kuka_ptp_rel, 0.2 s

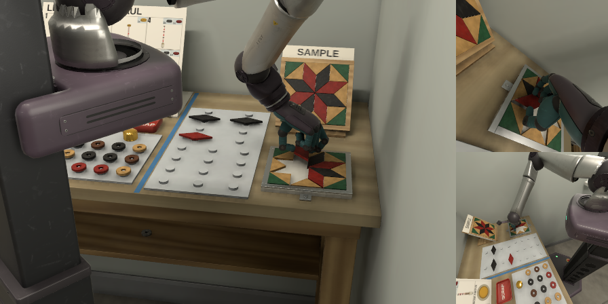R joints 24 86 44 98 55 -70 -37, 534 7 21, 1 -1 -100, 62 -78 1, 16, tips 17 25 106, 17 68 108, 6 44 67, -10 41 60, -22 40 54. Torso joints 896. Base. Camera -315 -735 608, 57 68 -46, 76 -65 0

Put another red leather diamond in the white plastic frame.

PTP_REL {A1 -0.18, A2 0.47, A3 -0.24, A4 -0.40, A5 -0.28, A6 0.13, A7 0.17}
GRIP(13.1)
